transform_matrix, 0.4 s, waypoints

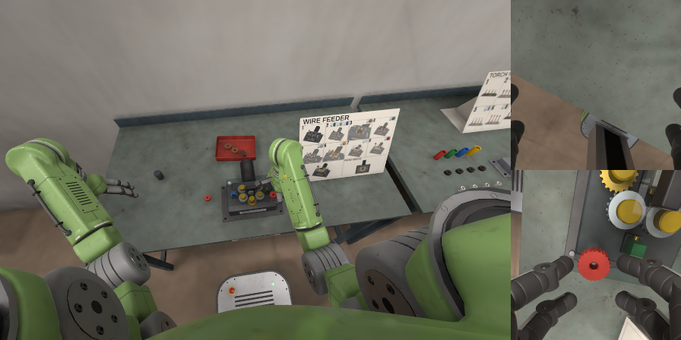R 422 -141 126, 0 0 -100, 97 24 0, 36, tips 19 -26 146, 18 26 147, -18 25 147, -18 -26 147. L 419 423 216, 0 0 -100, 49 -87 0, 126, tips 18 74 147, 18 -74 147, -18 -74 147, -18 74 147. Base. Head -8 58. Camera 101 -9 830, 52 -8 -85, -14 -99 0
right matrix: -0.239 0.971 0.000 0.422 0.971 0.239 -0.002 -0.141 -0.002 0.000 -1.000 0.126; gripper: 0.036; thumb: 0.019 -0.026 0.146; index: 0.018 0.026 0.147; middle: -0.018 0.025 0.147; ring: -0.018 -0.026 0.147
left matrix: 0.873 0.488 0.000 0.419 0.488 -0.873 0.000 0.423 0.000 0.000 -1.000 0.216; gripper: 0.126; thumb: 0.018 0.074 0.147; index: 0.018 -0.074 0.147; middle: -0.018 -0.074 0.147; ring: -0.018 0.074 0.147
base: 0.000 0.000 0.000
head: -0.141 1.012

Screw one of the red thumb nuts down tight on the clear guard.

right matrix: -0.741 0.671 -0.002 0.432 0.671 0.741 0.001 -0.135 0.002 -0.001 -1.000 0.127; thumb: 0.018 -0.027 0.147; ring: -0.018 -0.025 0.146
head: -0.143 1.009
